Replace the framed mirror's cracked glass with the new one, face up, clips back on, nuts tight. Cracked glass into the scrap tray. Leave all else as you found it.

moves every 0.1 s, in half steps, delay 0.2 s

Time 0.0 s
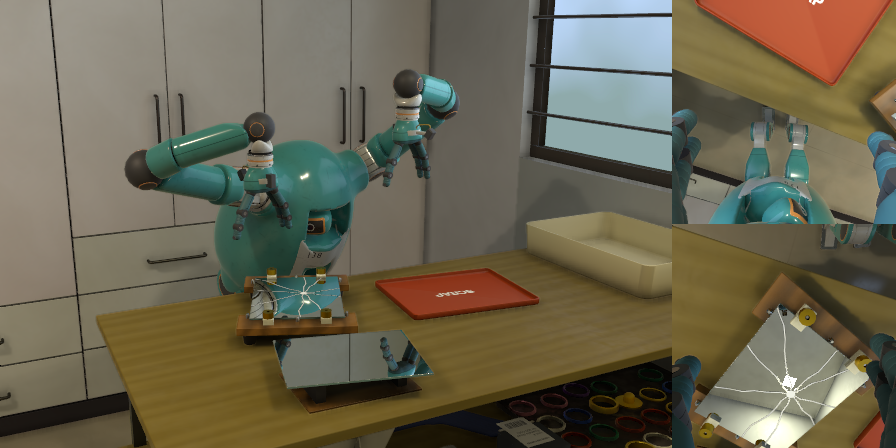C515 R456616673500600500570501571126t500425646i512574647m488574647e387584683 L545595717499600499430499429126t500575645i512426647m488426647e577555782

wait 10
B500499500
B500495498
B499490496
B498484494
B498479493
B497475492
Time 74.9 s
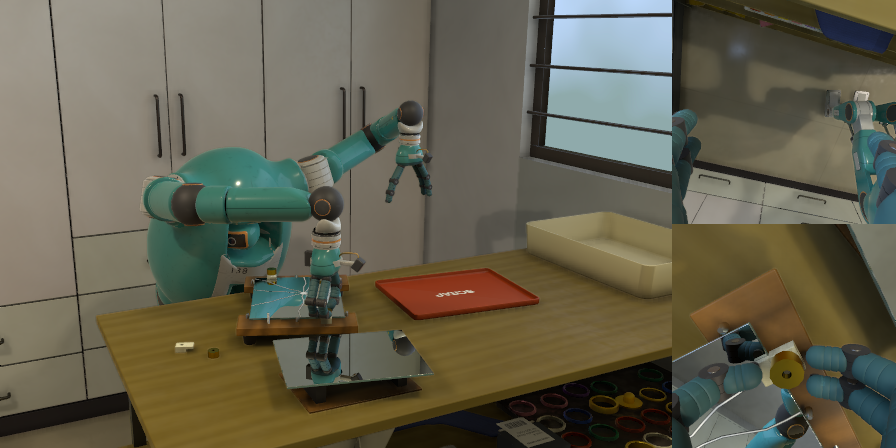C515 R496646613500600500456500410030t500476630i512523630m488523631e424594635 L553620777500600500421500439126t500575645i512426647m488426647e530589843

R499500498500612497500
R500500500499612498500
R500500500499610498500
R500502500499612498500
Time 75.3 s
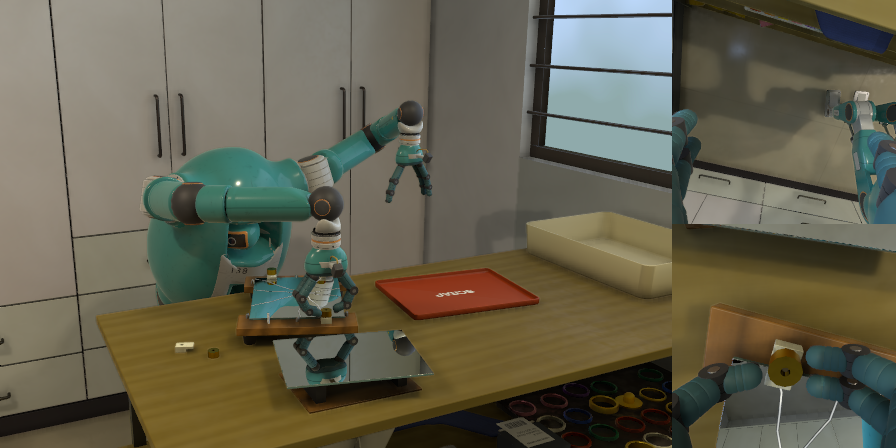C515 R495646613500600500404500472030t500476630i512523630m488523631e424594635 L553620777500600500421500439126t500575645i512426647m488426647e530589843

R499500498500612497500
R500500500500612497500
R500500500502612499500
R500500500500612500500e504490505 Le500500500
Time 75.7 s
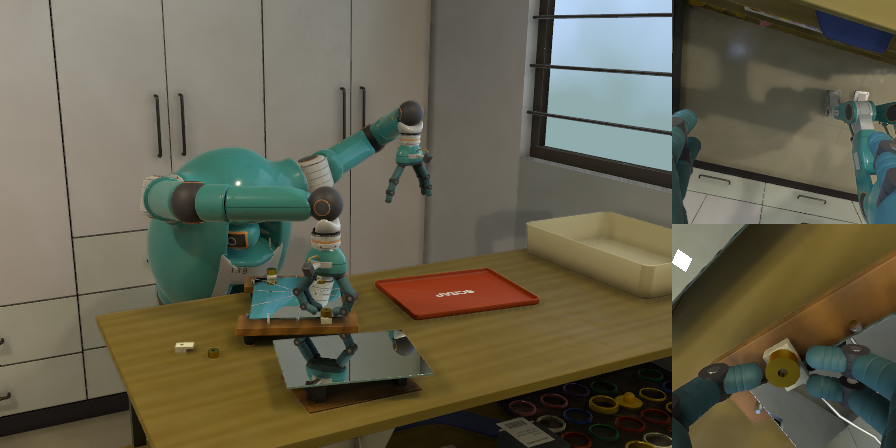C515 R495647613500600500414501552030t500476630i512523630m488523631e424593635 L553620777500600500421500439126t500575645i512426647m488426647e530589843

R500500500500610500500
R500500500499612498500
R500500500500612497500
R500500500500612497500
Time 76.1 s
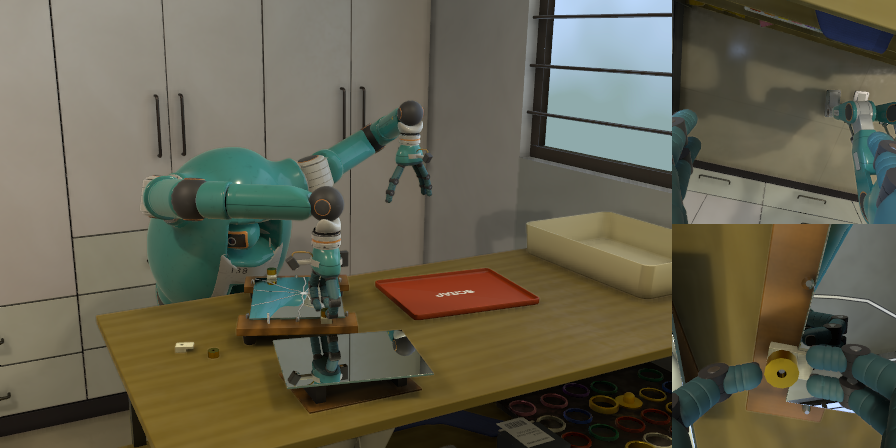C515 R495647613500600500480500598030t500476630i512523630m488523631e424591636 L553620777500600500421500439126t500575645i512426647m488426647e530589843

R500500500500614497500
R500500500499612498500t500504500i500496500m500496500
R499500498500612500500t500505500i500495500m500495500
R500500500502604499500m500495500
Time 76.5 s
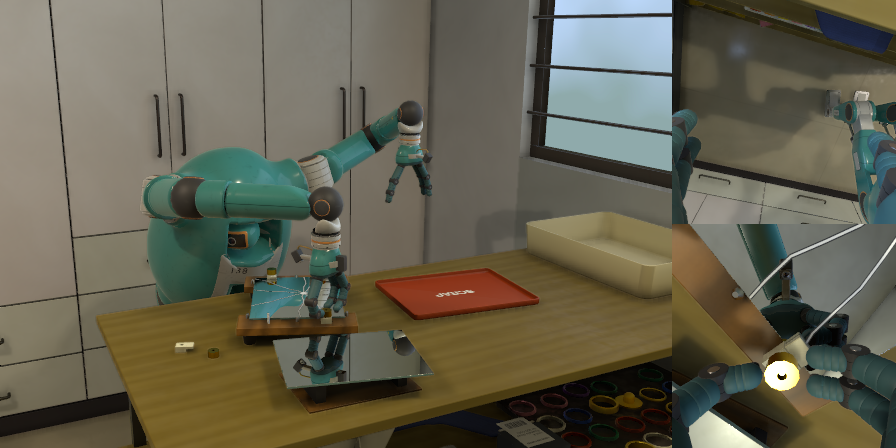C515 R495647613500600500559500581030t500476630i512523630m488523631e424591636 L553620777500600500421500439126t500575645i512426647m488426647e530589843

R500500500502564499500t500503500i500495500m500495500e500490503
R500500500500524500500t500498500i500495500m500495500
Ri500501500m500499500
Rt500505496i500496498m500496497
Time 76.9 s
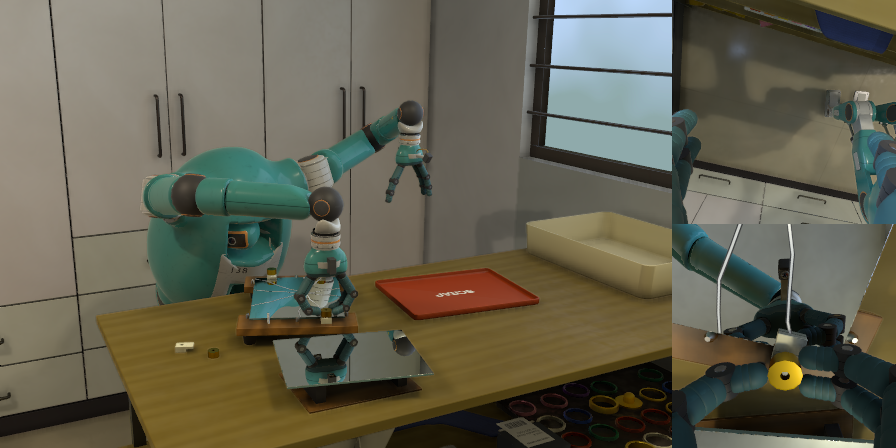C515 R495647613500600500594500533019t500481630i512517630m488517631e424589636 L553620777500600500421500439126t500575645i512426647m488426647e530589843

R500500500500492500500t500510495i500494497m500494496
R500500500500454500500t500507496i500495497m500495497
R500498500500412500500t500508497i500495498m500493497
R500498500500392503500t500509496i500494497m500492496
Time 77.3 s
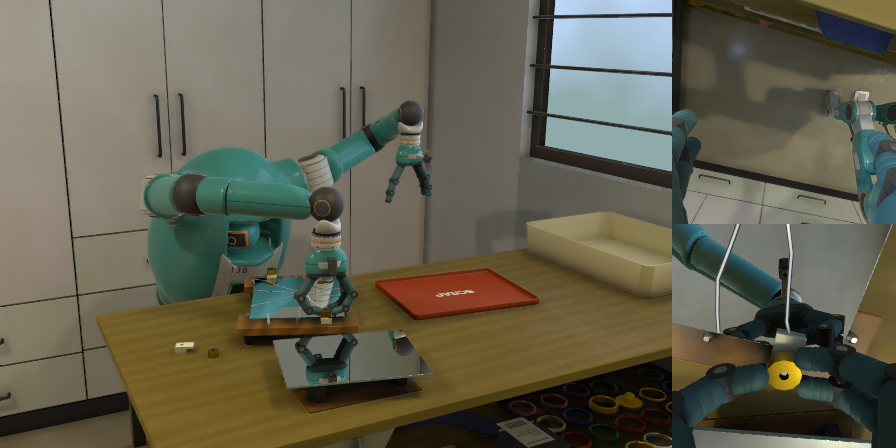C515 R495647613500600500592500538016t500482628i512515629m488515630e424589636 L553620777500600500421500439126t500575645i512426647m488426647e530589843

R501500502500388503500t500510496i500492497m500491496
R501500502500388503500t500511494i500491496m500490495
R500500503501388502500m500490495
R500500503500388500500t500513493i500489495m500488495
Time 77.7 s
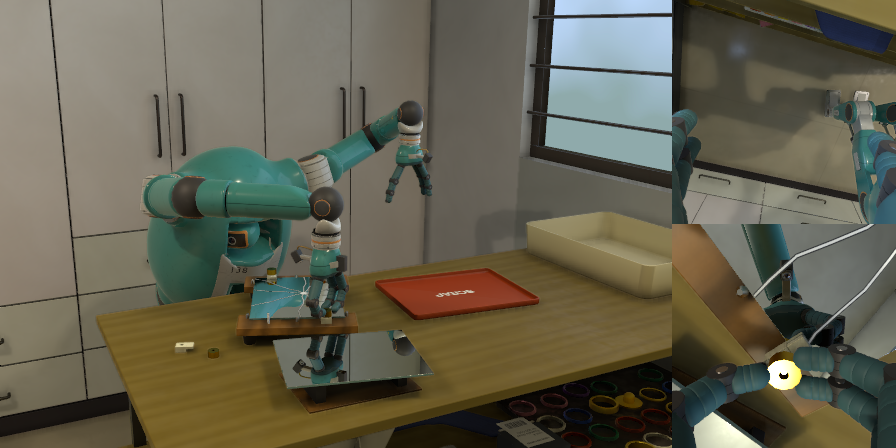C515 R495647613500600500539500592016t500482629i512514630m488515630e424590636 L553620777500600500421500439126t500575645i512426647m488426647e530589843

R501500502498388501500t500512494i500490495m500489495
R501500502498388501500
R501500502500388503500t500511494i500491495m500490495
R501500502500388503500t500511495i500492496m500491496
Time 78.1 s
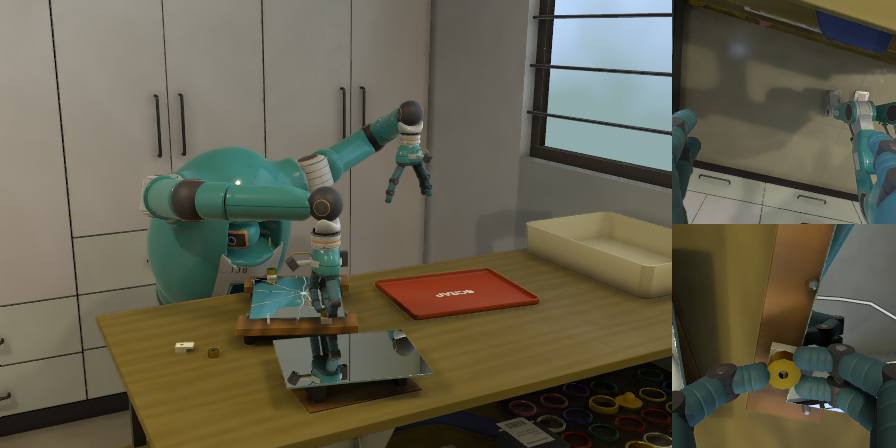C515 R495647613500600500458500591016t500482629i512514630m488515630e424592635 L553620777500600500421500439126t500575645i512426647m488426647e530589843

R500500503498386501500t500510495
R500500503500388500500m500492496
R500500503501388502500
R500500503501388502500t500509495i500493496
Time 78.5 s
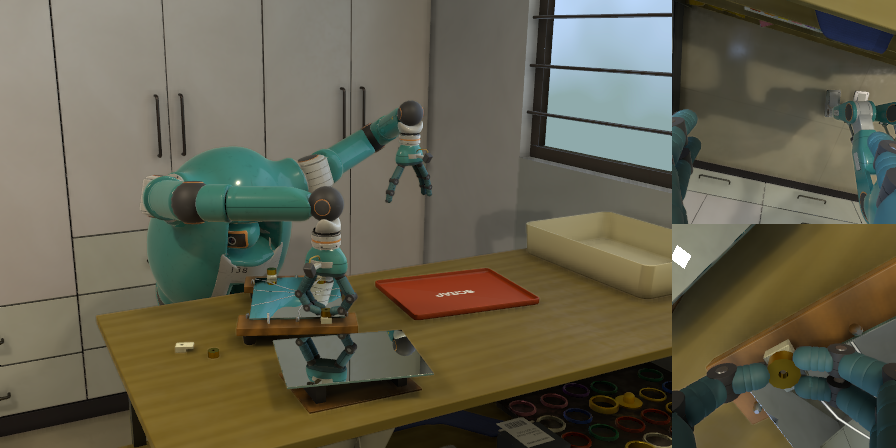C515 R495646613500600500405500530016t500482629i512514630m488515630e424593635 L553620777500600500421500439126t500575645i512426647m488426647e530589843

R500500503500388500500t500509496
R500500503500388500500
R500500503498386501500m500493497
R500500503498388501500
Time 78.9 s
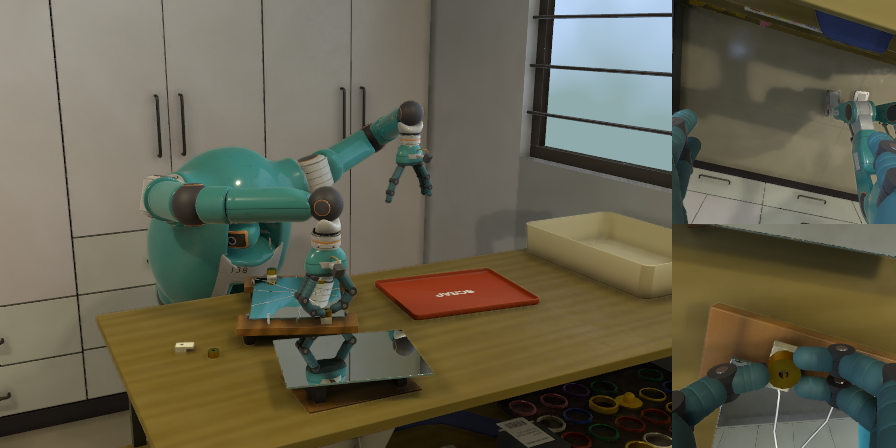C515 R495646613500600500413500451016t500482629i512514630m488515630e424594635 L553620777500600500421500439126t500575645i512426647m488426647e530589843

R500500503501386502500
R500500503501388502500
R500502503501388502500
R498502501501388502500
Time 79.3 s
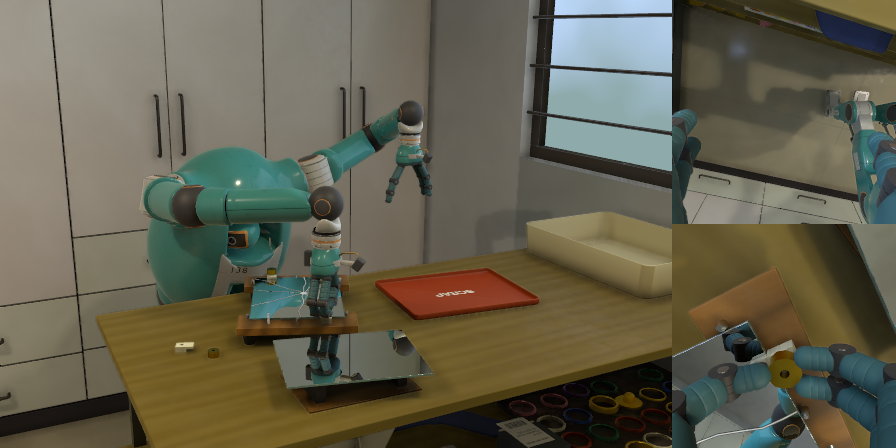C515 R495646613500600500478500402016t500482629i512515630m488515631e424595635 L553620777500600500421500439126t500575645i512426647m488426647e530589843

R498502501501386502500t500507497m500492496
R500502503501388502500
R500502503501396502500t500505498i500494497m500494497
R500502503501436502500t500502499i500498499m500498499
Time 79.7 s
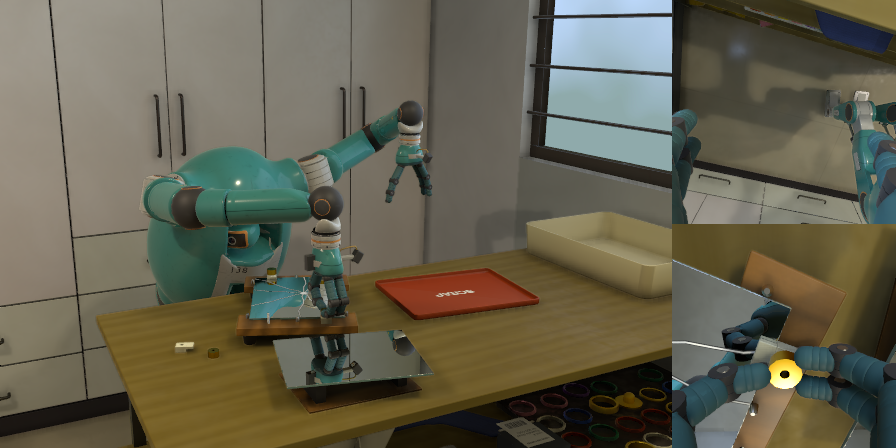C515 R495646613500600500557500418016t500482629i512515630m488515631e424596635 L553620777500600500421500439126t500575645i512426647m488426647e530589843

R500502503501474502500t500499500i500501500m500501500
Rt500498500i500502500m500502500
R500502500500500500500t500497500i500504500m500503500
Rt500495500i500505500m500504500
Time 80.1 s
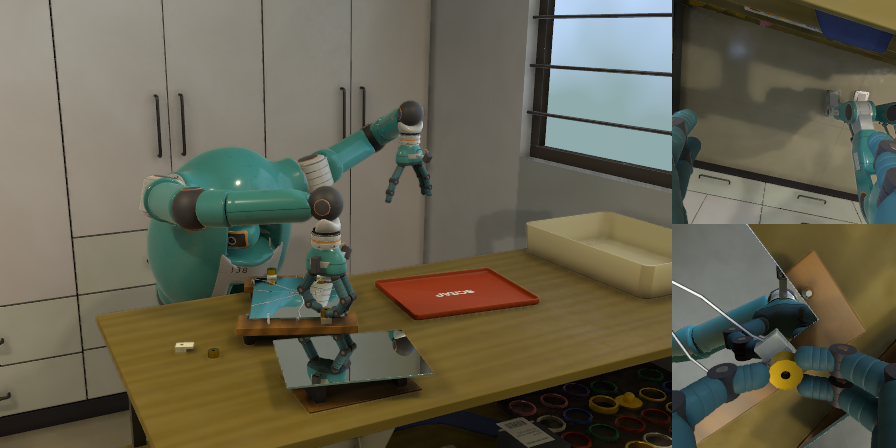C515 R495646613500600500584500447018t500481629i512516630m488516631e424596635 L553620777500600500421500439126t500575645i512426647m488426647e530589843

Ri500506500m500506500
R500498500i500504500m500504500
hold
hold
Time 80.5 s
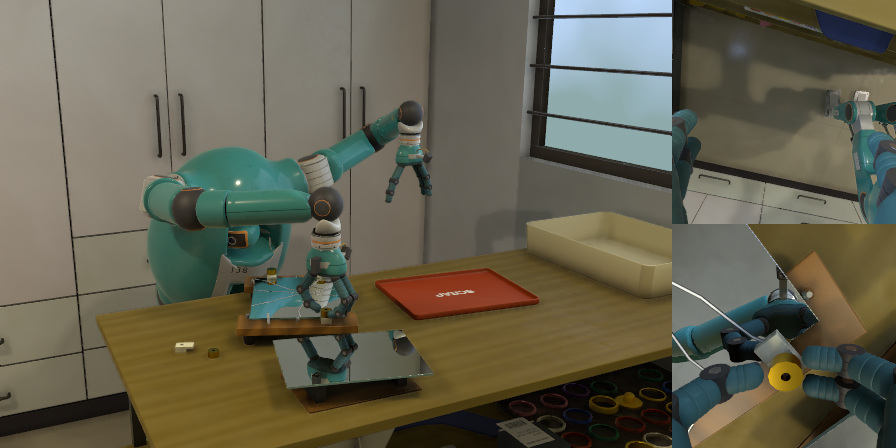C515 R495647613500600500584500446027t500477629i512521630m488521631e424596635 L553620777500600500421500439126t500575645i512426647m488426647e530589843

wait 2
R500500500500546500500e498494501
R500500500499592498500
R500500500499610498500
R500500500500612497500
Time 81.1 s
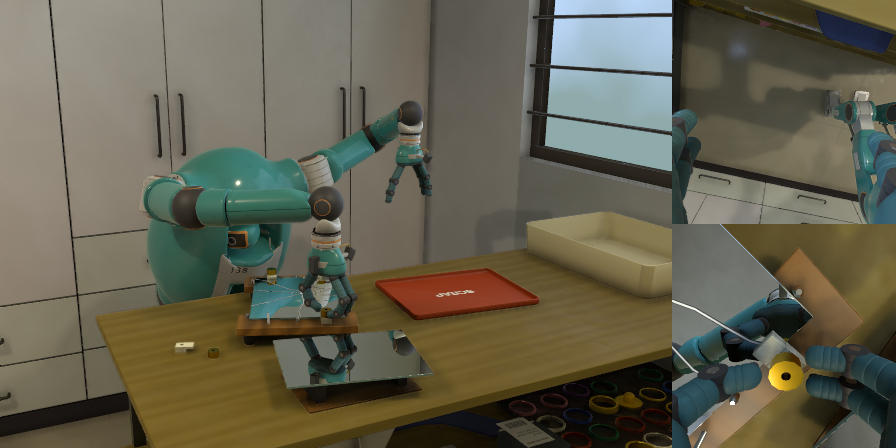C515 R495646613500600500570500429029t500476629i512522630m488523631e424596635 L553620777500600500421500439126t500575645i512426647m488426647e530589843

R500500497502614499500
R499500498500612500500
R500500500499612498500
R500500500499610498500e500492500
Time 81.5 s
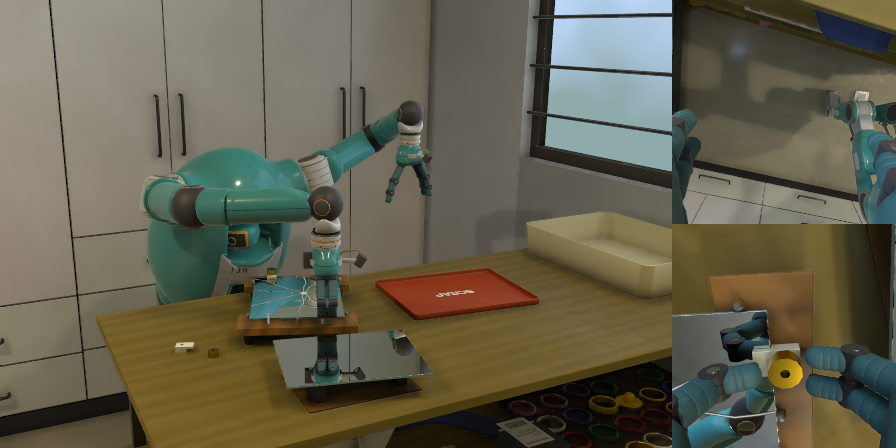C515 R495646613500600500494500400029t500476629i512522630m488523631e424595635 L553620777500600500421500439126t500575645i512426647m488426647e530589843

R500500500499612498500
R500500500500614497500
R500500500500612497500
R499500498500612500500
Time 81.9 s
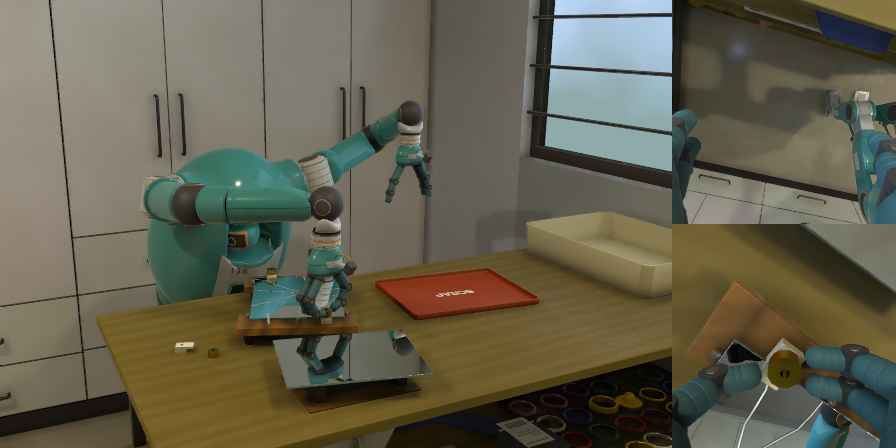C515 R495646613500600500423500436029t500476629i512522630m488523631e424594635 L553620777500600500421500439126t500575645i512426647m488426647e530589843

R500500500500612500500
R500500500499612498500
R500500500500612497500e499490498
R500500500500612497500
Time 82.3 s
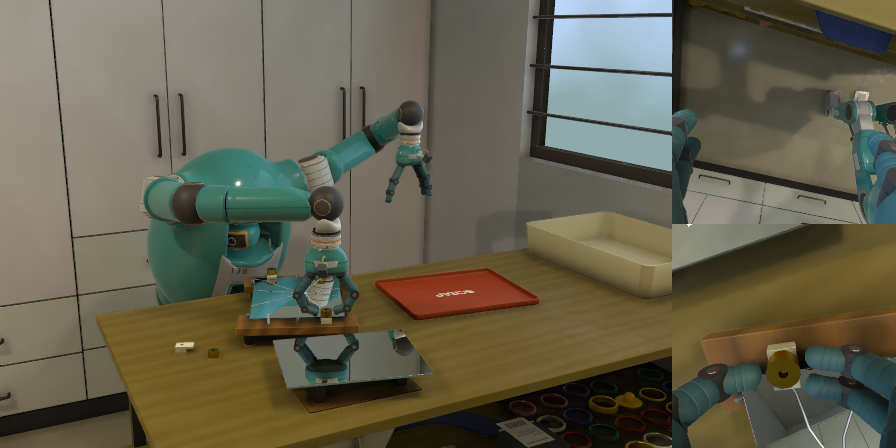C515 R495646613500600500401500514029t500476629i512522630m488523631e424594635 L553620777500600500421500439126t500575645i512426647m488426647e530589843

R502500499499614498500
R500500500500612500500
R500498500502612499500
R500500500500612497500
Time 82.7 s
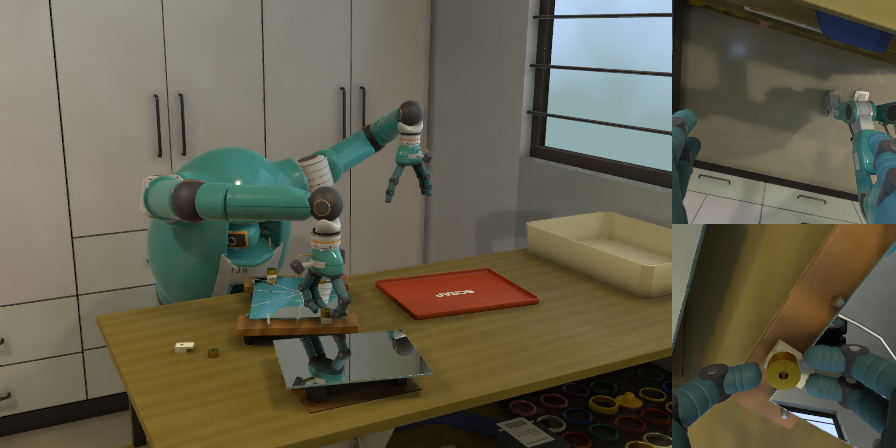C515 R495647613500600500444500583029t500476629i512522630m488523631e424592635 L553620777500600500421500439126t500575645i512426647m488426647e530589843

R499500498499612498500
R499500498499610498500
R502500499499612498500e501488504
R502500499502612499500t500506500i500496500m500495499
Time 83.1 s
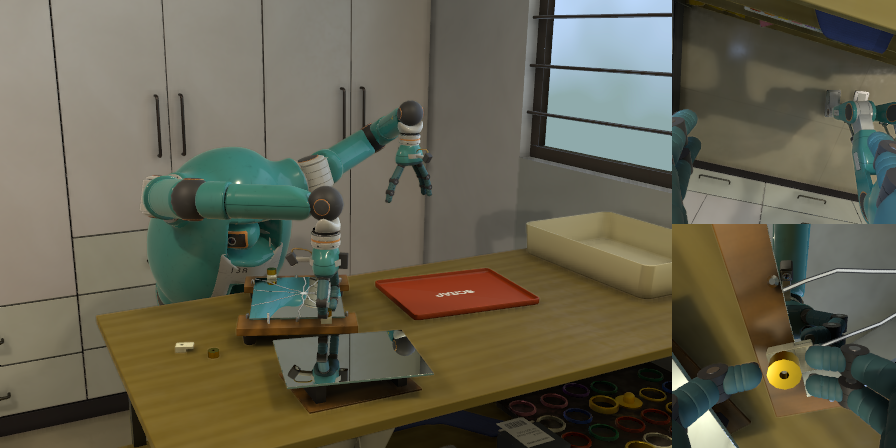C515 R495646613500600500523500597029t500476629i512522630m488523631e424591635 L553620777500600500421500439126t500575645i512426647m488426647e530589843

R500498500500614497500i500495500m500494499
R500502500500606497500
R500500500500566500500t500503500i500495500m500495500
R500500500500522500500t500497500i500495500m500496500
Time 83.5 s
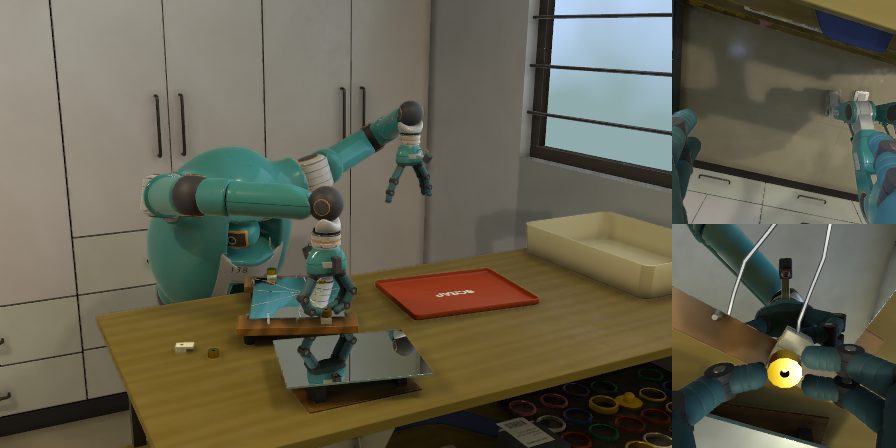C515 R495646612500600500587500549021t500481629i512519630m488519631e424590636 L553620777500600500421500439126t500575645i512426647m488426647e530588843

R501500502500504500500t500502498i500497499m500497499
Rt500510494i500493496m500493496
R500500500500492500500t500512493i500493495m500493495
R500500500500454500500t500506497i500496498m500497498
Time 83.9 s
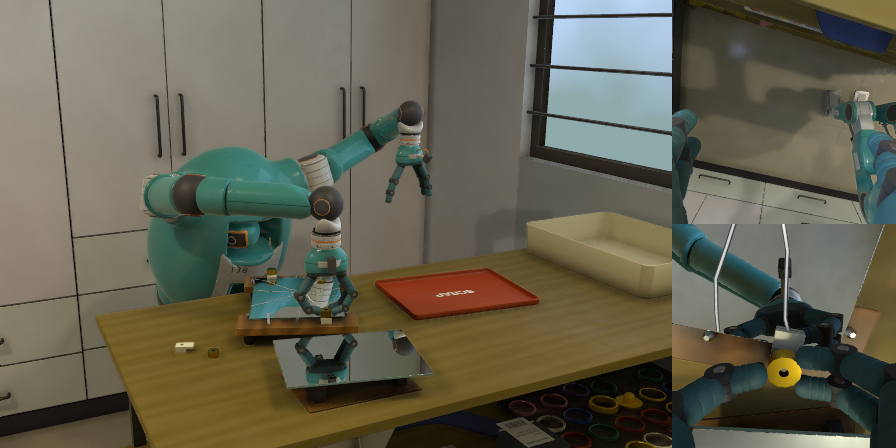C515 R495646612500600500595500531018t500480629i512516631m488514630e424589636 L553620777500600500421500439126t500575645i512426647m488426647e530588843

R500500500501412502500t500508497i500492497m500494498
R500498500500390503500t500509496i500491496m500493497
R498500501500388503500m500492497
R498500501500390503500t500510495i500490495m500492496
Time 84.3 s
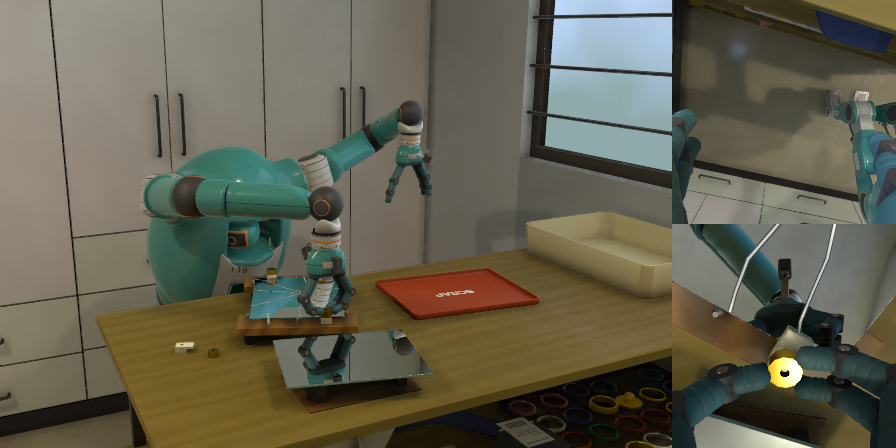C515 R495646612500600500573500569016t500482629i512516630m488514630e424590636 L553620777500600500421500439126t500575645i512426647m488426647e530588843

R498500501500388503500t500511495i500489495m500491496
R497500500500388500500
R497500500500386500500i500490495
R497500500500388503500
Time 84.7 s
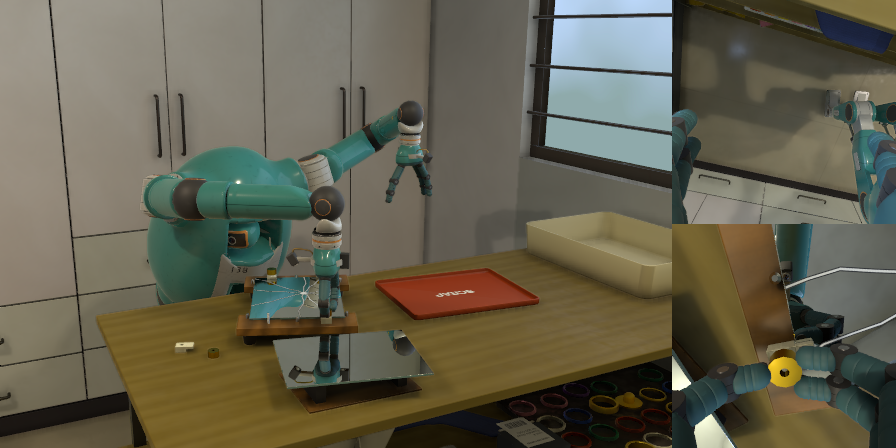C515 R496646613500600500499500600016t500482629i512516631m488514630e425591636 L553620777500600500421500439126t500575645i512426647m488426647e530588843

R497500500500388503500t500509495m500492496
R496500498498388501500i500491495
R497500497498388501500t500509496m500493497
R497500497498388501500i500491496
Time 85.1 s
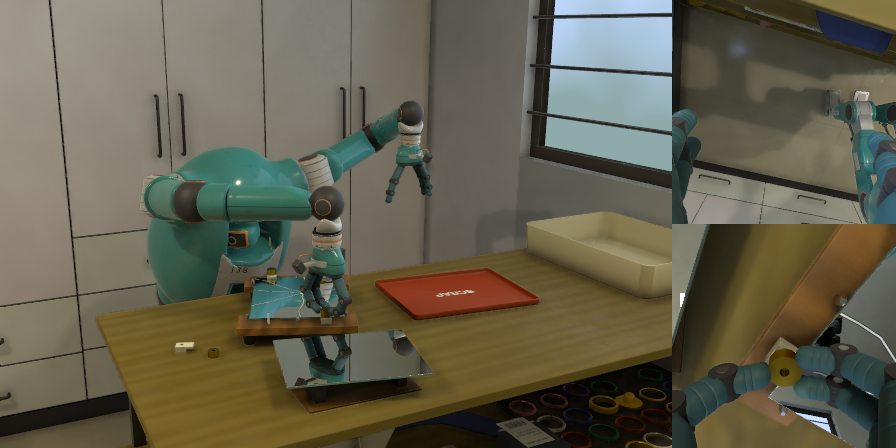C515 R496646613500600501426499567015t500482629i512516631m488514630e425593635 L553620777500600500421500439126t500575645i512426647m488426647e530588843

R497500497500388500500
R497500497501388502500t500508496
R499502496500388503500
R499502496498388501500i500492496m500494497
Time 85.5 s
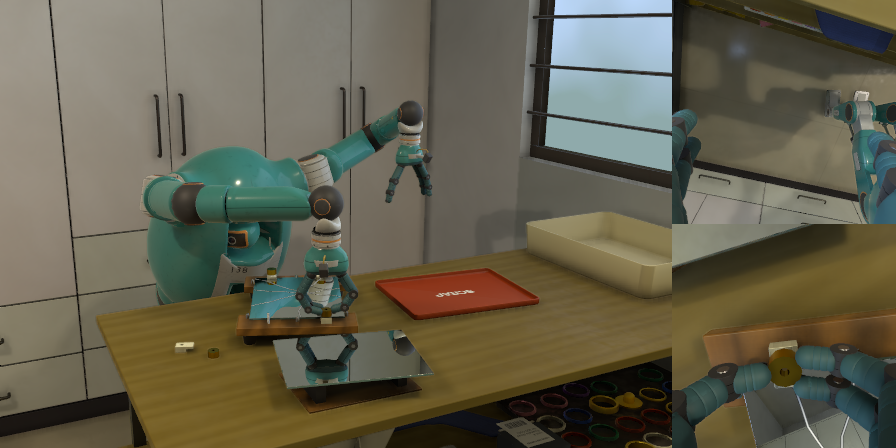C515 R495646613500600500400500491015t500482629i512516631m488514630e424594635 L553620777500600500421500439126t500575645i512426647m488426647e530588843

R499500496500388500500
R500500497500386500500
R500502497500390500500t500507497
R500502497501390502500
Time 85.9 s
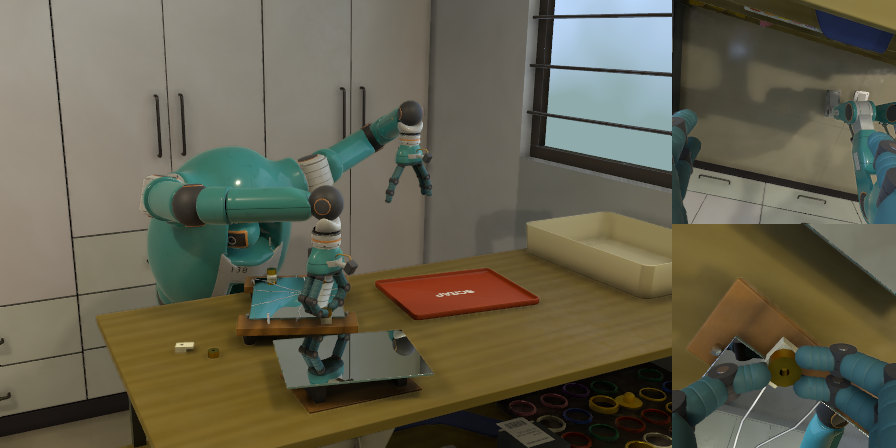C515 R495646613500600500440500420015t500482629i512516631m488514630e424595635 L553620777500600500421500439126t500575645i512426647m488426647e530588843

R500500497501388502500
R502500499501388502500
R502502499500388500500
R502502499500386500500
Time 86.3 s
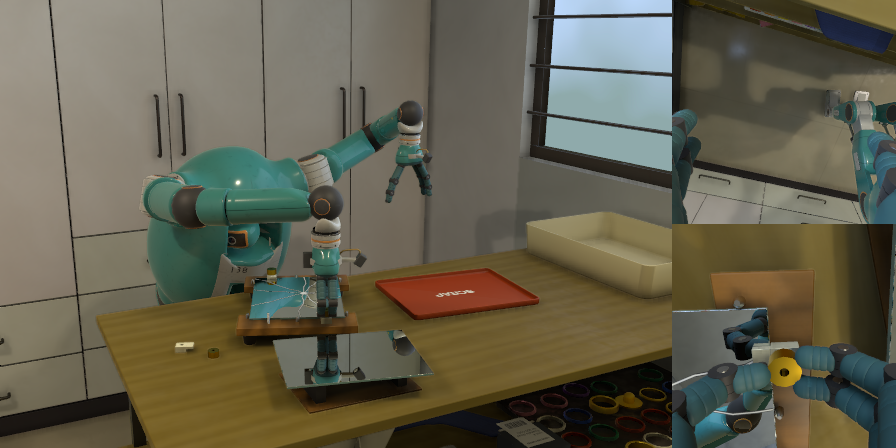C515 R495646613500600500518500402015t500482629i512516631m488514630e424595635 L553620777500600500421500439126t500575645i512426647m488426647e530588843

R503500500501394502500t500505498i500494497m500496498
R503500500501434502500t500502499i500498499m500499499
R501502502500476500500t500499500i500501500m500501500
Rt500498500i500502500m500502500
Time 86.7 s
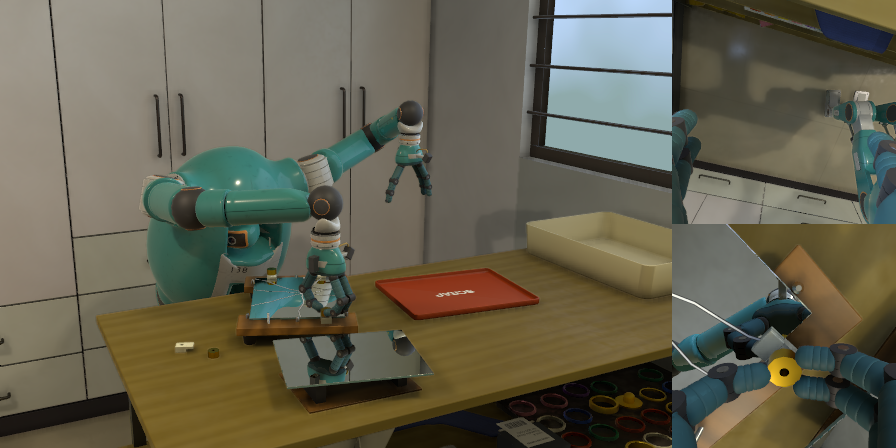C515 R495646612500600500582500442016t500482630i512516631m488514630e424596635 L553620777500600500421500439126t500575645i512426647m488426647e530588843

Rt500497500i500504500m500504500
Rt500496500i500505500m500505500
Rt500495500i500505500m500508500
Rt500498500m500506500
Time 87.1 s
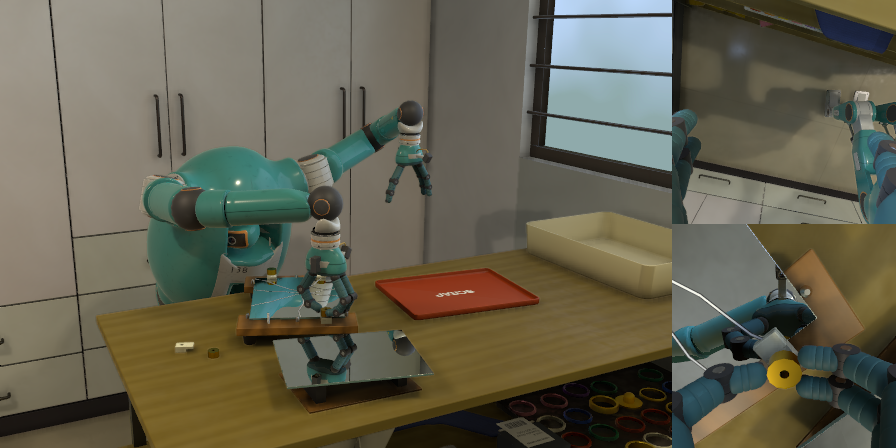C515 R495646613500600500584500446021t500479630i512518631m488516630e424596635 L553620777500600500421500439126t500575645i512426647m488426647e530588843

Rm500503500
Rm500501500
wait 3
R500498500500546500500e501490502
R500498500500592500500
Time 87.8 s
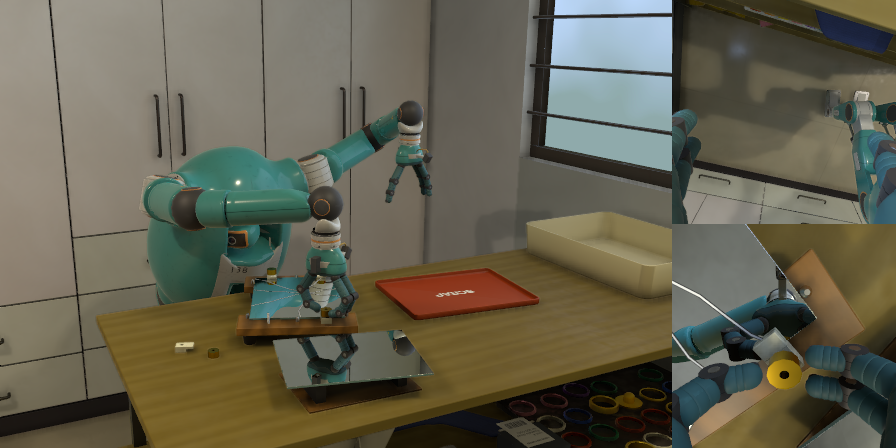C515 R495646612500600500584500446029t500476630i512522631m488522631e424596635 L553620777500600500421500439126t500575645i512426647m488426647e530588843

R500498500500612500500
R500500500499612498500
R499502498499612498500
R499500498500612497500
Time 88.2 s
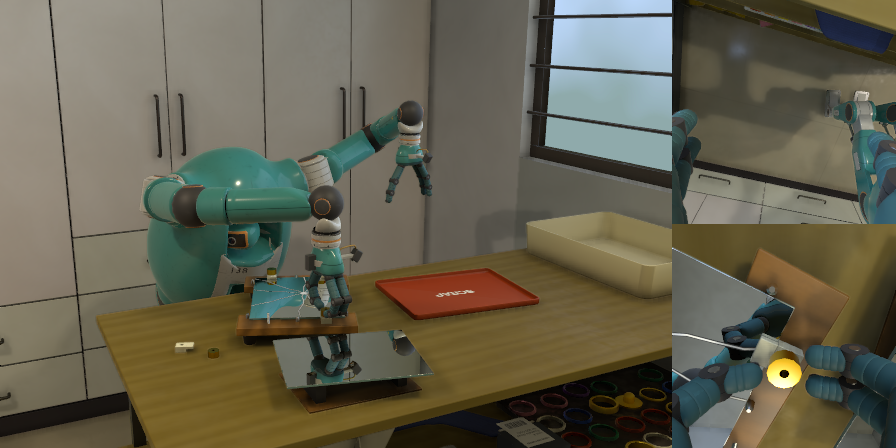C515 R495646613500600500544500410029t500476630i512522631m488522631e424595635 L553620777500600500421500439126t500575645i512426647m488426647e530589843

R500500500500612497500
R500500500500612497500
R500500500500612500500
R500500500500612500500
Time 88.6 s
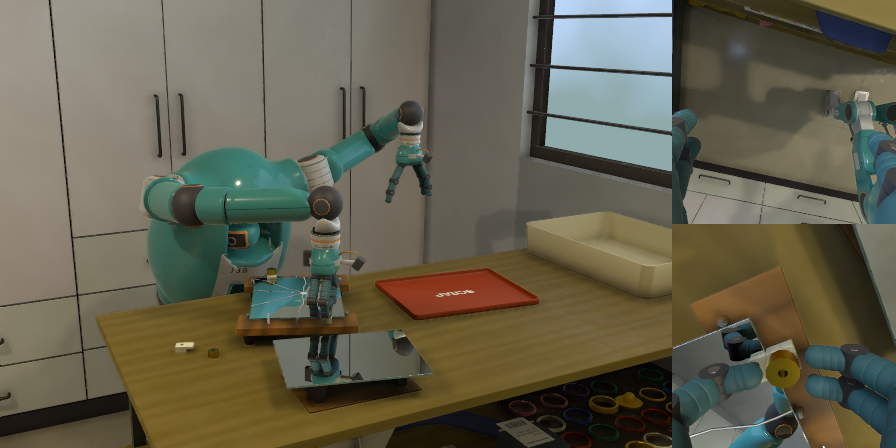C515 R495646612500600500464500407029t500476630i512522631m488522631e424595635 L553620777500600500421500439126t500575645i512426647m488426647e530589843

R501500502500614497500e500488500
R500500500500612497500
R499498498499612498500
R500502500500612500500
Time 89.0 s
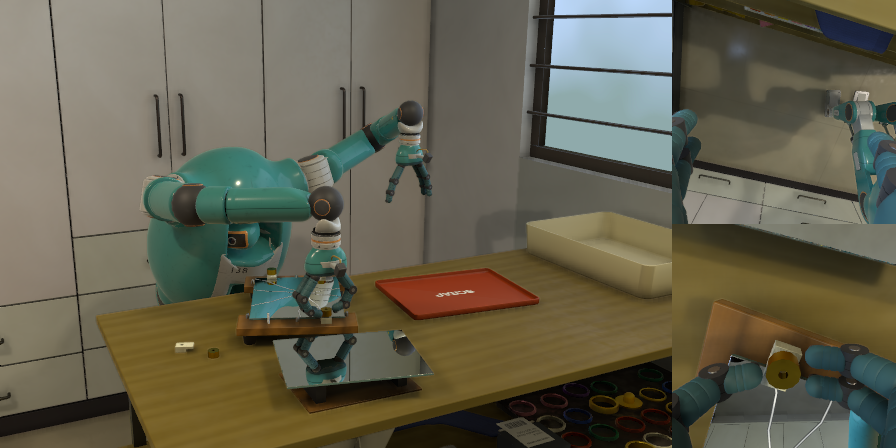C515 R495646613500600500407500464029t500476630i512522631m488522631e424594635 L553620777500600500421500439126t500575645i512426647m488426647e530589843

R502500499502612499500
R500500500500612497500
R500500500499610498500
R500500500500612500500
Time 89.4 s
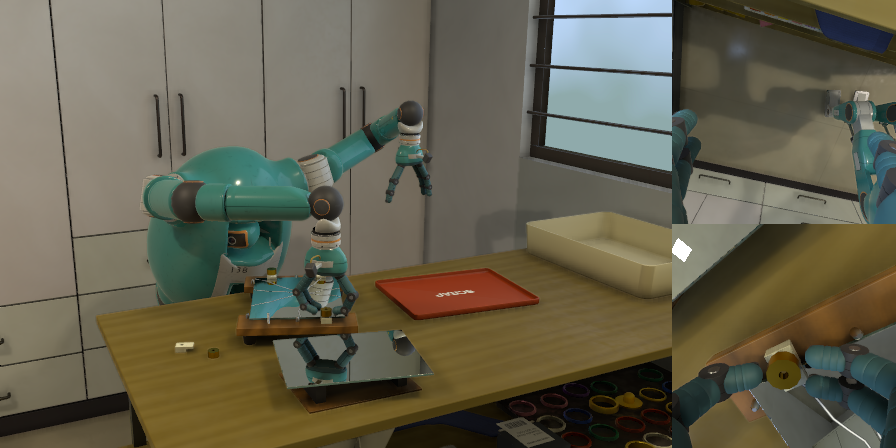C515 R495646612500600500410500544029t500476630i512522631m488522631e424593635 L553620777500600500421500439126t500575645i512426647m488426647e530588843

R500500500500612500500
R500500500499614498500
R500498500500612497500
R500498500500614497500e500488503 Le500502500
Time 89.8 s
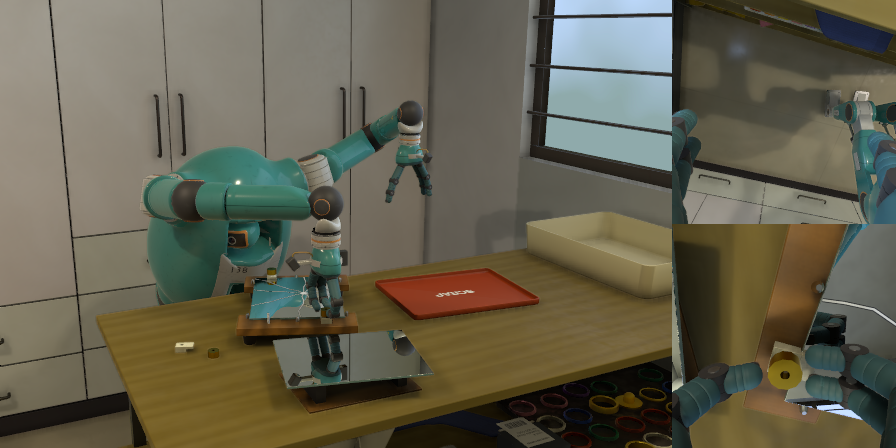C515 R495646612500600500472500596029t500476630i512522631m488522631e424592635 L553620777500600500421500439126t500575645i512426647m488426647e530588843

R500500500500612497500
R500500500502612499500t500505500i500495500m500496500
R500500500502612499500m500495500
R500500500500604500500t500505500i500494500m500495500
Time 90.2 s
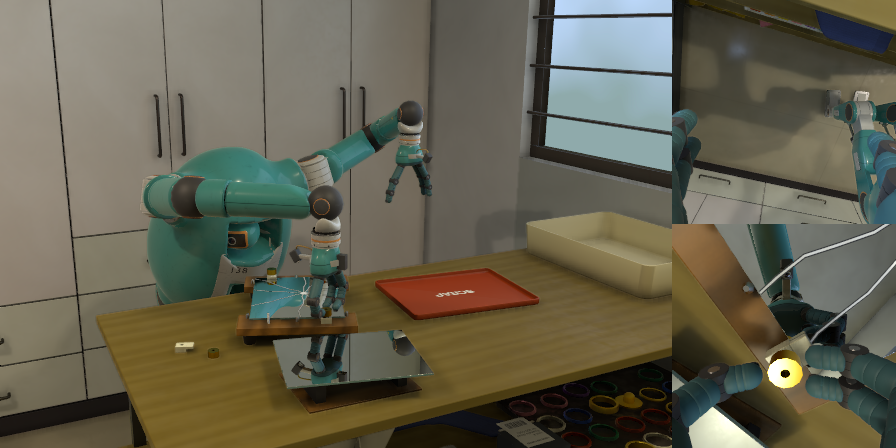C515 R495646612500600500552500586029t500476630i512522631m488522631e424590636 L553620777500600500421500439126t500575645i512426647m488426647e530589843

R500500500500566500500t500503500i500494499m500495500
Rt500498500m500495500
Rt500504497i500495497m500496498
Rt500511493i500491495m500492495
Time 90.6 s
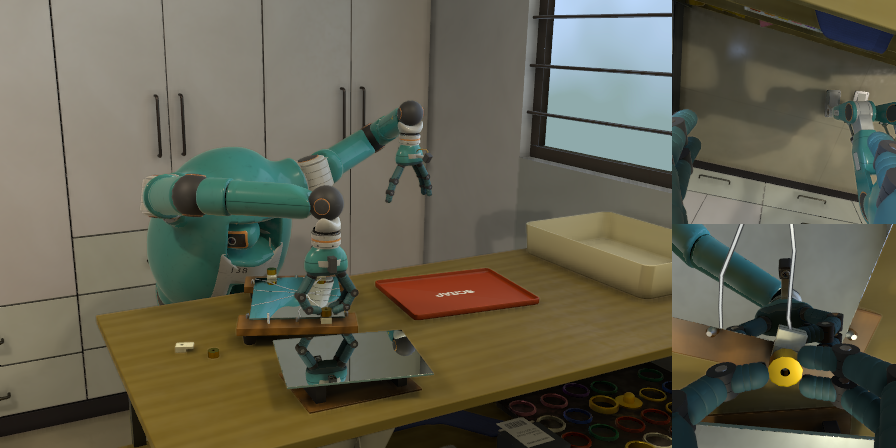C515 R495646612500600500594500533019t500481630i512517631m488517631e424589636 L553620777500600500421500439126t500575645i512426647m488426647e530589843

R500500500500492500500t500515490i500489493m500490493
R500500500500454500500t500513492i500490494m500492495
R500500500498414501500t500511494i500490495m500492496
R500498500498394501500t500509496i500491496m500493497
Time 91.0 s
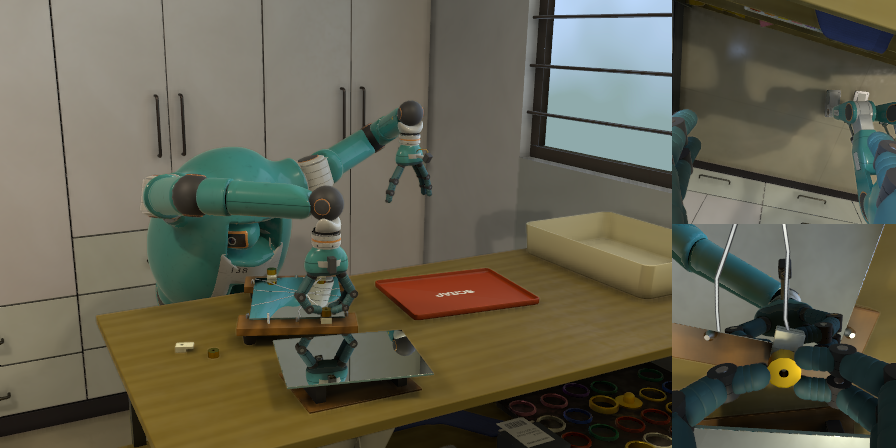C515 R495646612500600500594500533016t500482628i512515630m488514629e424589636 L553620777500600500421500439126t500575645i512426647m488426647e530589843

R500500500500388503500t500508497i500492497m500494498
R499500498500388503500t500509496i500491496m500493497
R499500498500386503500
R499500498500388503500t500510495i500490495m500492496
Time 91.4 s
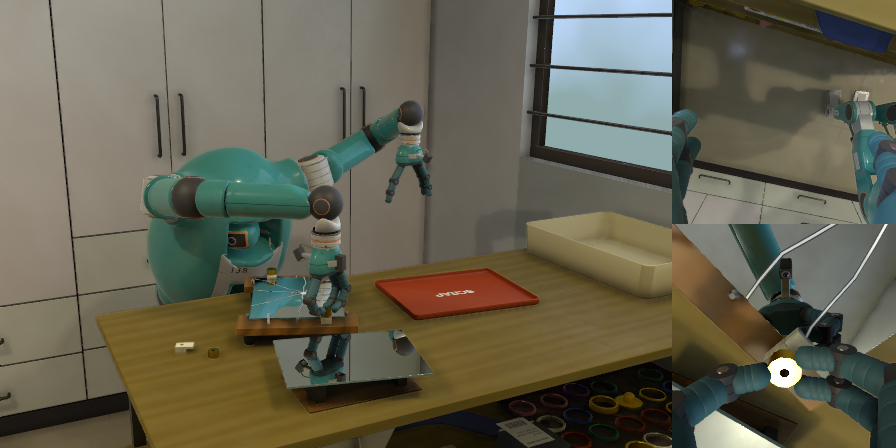C515 R495646612500600500550500587016t500482629i512516631m488514630e424591636 L553620777500600500421500439126t500575645i512426647m488426647e530589843

R497500500498388501500t500509495
R497500500500388500500t500508496
R499500498501386502500
R499500498500388503500i500491496m500493497
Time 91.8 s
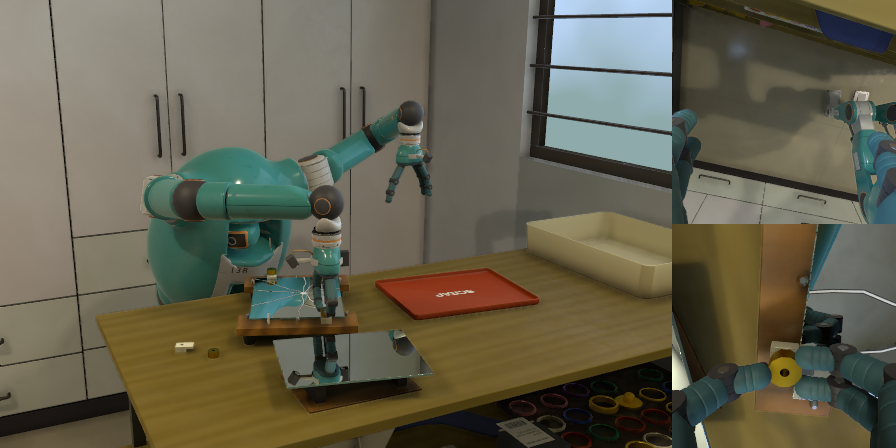C515 R495646613500600500469500595015t500483629i512516631m488515630e424592635 L553620777500600500421500439126t500575645i512426647m488426647e530589843

R499500498498388501500
R499500498498388501500t500507496i500492496
R499502498500388500500
R499502498500386500500m500494497e497498497
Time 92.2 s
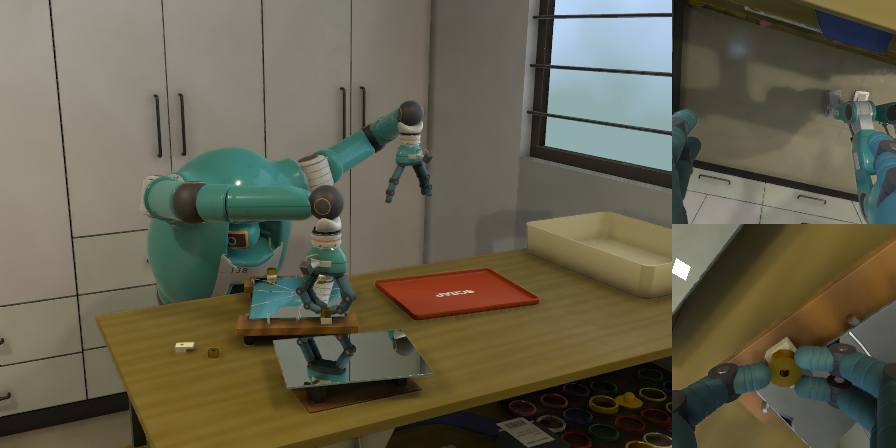C515 R495646613500600500409500541015t500483629i512515631m488515630e424593635 L553620778500600500421500439126t500575645i512426647m488426647e530589843

R499500498500388500500
R500500497500390503500
R500500497500388503500
R500500497500388500500
